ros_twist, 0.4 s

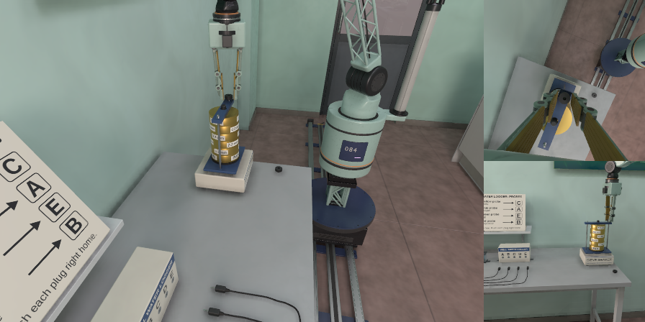R 493 -570 327, 0 0 -100, -24 97 0, 37. Base. Camera 1485 -329 701, -82 -16 -55, -19 98 0

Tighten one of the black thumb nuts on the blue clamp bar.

twist: {linear: {x: 0.000, y: 0.000, z: 0.000}, angular: {x: 0.00, y: 0.00, z: 1.55}}
gripper: {position: 0.037}
cmd_vel: {linear: {x: 0.000, y: 0.000}, angular: {z: 0.000}}
